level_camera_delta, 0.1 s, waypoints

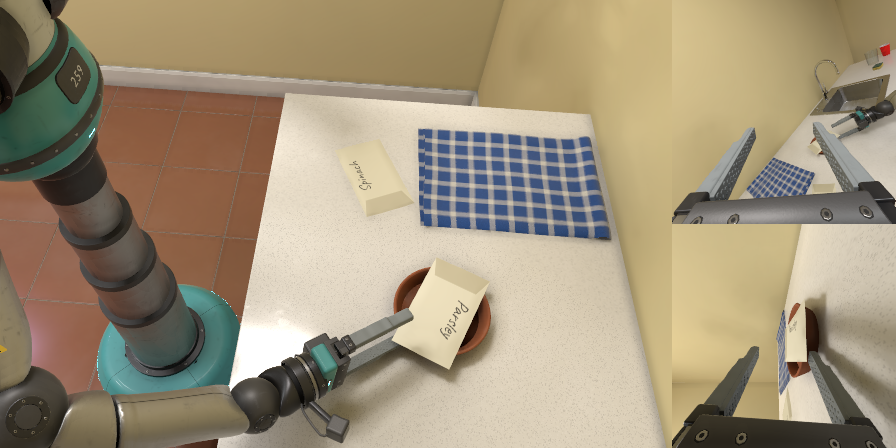R 99 769 339, 85 13 51, -11 99 -7, 69. L -43 435 735, 65 7 -76, -72 39 -57, 80. Camera 829, 1 83 56, 100 -1 0

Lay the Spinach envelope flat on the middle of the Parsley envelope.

R500500500500500500502
